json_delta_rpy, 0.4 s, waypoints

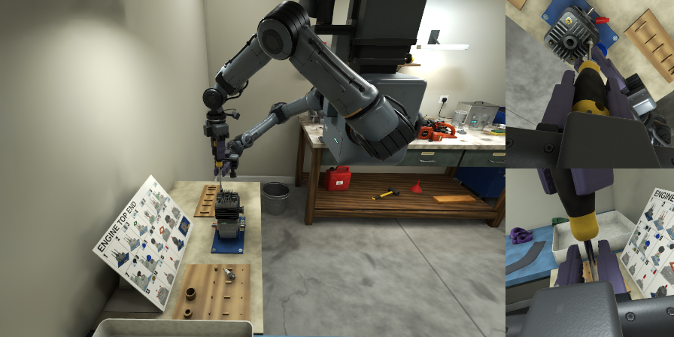R 490 -32 306, 17 99 0, 99 -17 0, 20. L 491 -31 385, 1 0 -100, 54 -84 0, 34. Base. Camera 354 832 772, 1 -89 -46, -100 -1 0

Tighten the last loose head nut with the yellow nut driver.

{"right": {"position": {"x": -0.1, "y": -0.4, "z": 0.0}, "grip": 0.07}, "left": {"position": {"x": -1.0, "y": -0.3, "z": 1.0}, "rotation": {"roll": 0.4, "pitch": 0.6, "yaw": -30.0}, "grip": 0.25}, "base": {"forward": 0.2, "left": -0.1, "turn_left": 0.0}}
